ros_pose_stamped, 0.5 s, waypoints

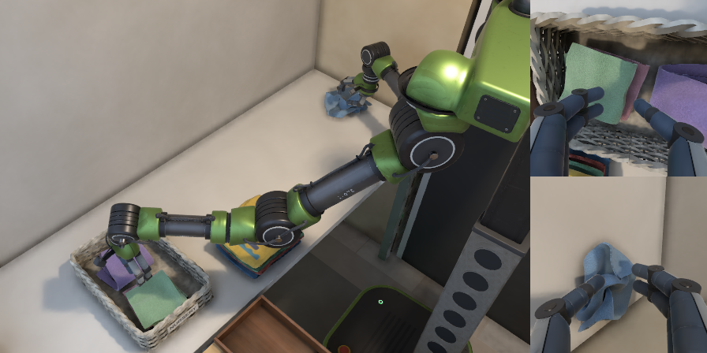R 586 -396 923, 64 -4 -77, 77 -6 64, 33, tips 0 -26 146, 12 24 147, -12 24 147. L 578 620 929, -20 2 -98, 98 -6 -20, 36, tips 0 27 146, 12 -26 147, -12 -26 147. Base. Camera -140 978 2050, 44 -54 -72, -77 -64 1
right_pose: {position: {x: 0.5858, y: -0.3961, z: 0.9225}, orientation: {x: 0.689, y: 0.640, z: 0.234, w: 0.248}}
right_gripper: {position: 0.0332}
right_thumb: {thumb_x: 0.0000, thumb_y: -0.0259, thumb_z: 0.1460}
right_index: {index_x: 0.0115, index_y: 0.0243, index_z: 0.1468}
right_middle: {middle_x: -0.0115, middle_y: 0.0244, middle_z: 0.1470}
left_pose: {position: {x: 0.5776, y: 0.6200, z: 0.9294}, orientation: {x: -0.727, y: -0.680, z: 0.067, w: 0.073}}
left_gripper: {position: 0.0362}
left_thumb: {thumb_x: 0.0000, thumb_y: 0.0272, thumb_z: 0.1457}
left_index: {index_x: 0.0115, index_y: -0.0261, index_z: 0.1468}
left_middle: {middle_x: -0.0115, middle_y: -0.0261, middle_z: 0.1466}
base: {forward: 0.0000, left: 0.0000, turn_left: 0.000}

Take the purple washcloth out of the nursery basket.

right_pose: {position: {x: 0.5858, y: -0.3961, z: 0.9231}, orientation: {x: 0.689, y: 0.639, z: 0.234, w: 0.248}}
right_gripper: {position: 0.0334}
right_thumb: {thumb_x: 0.0000, thumb_y: -0.0260, thumb_z: 0.1459}
right_index: {index_x: 0.0115, index_y: 0.0244, index_z: 0.1468}
right_middle: {middle_x: -0.0115, middle_y: 0.0246, middle_z: 0.1469}
left_pose: {position: {x: 0.5620, y: 0.6556, z: 0.9875}, orientation: {x: -0.739, y: -0.673, z: 0.009, w: 0.025}}
left_gripper: {position: 0.0363}
left_thumb: {thumb_x: 0.0000, thumb_y: 0.0265, thumb_z: 0.1456}
left_index: {index_x: 0.0115, index_y: -0.0258, index_z: 0.1467}
left_middle: {middle_x: -0.0115, middle_y: -0.0258, middle_z: 0.1466}
base: {forward: 0.0000, left: -0.0001, turn_left: 0.000}
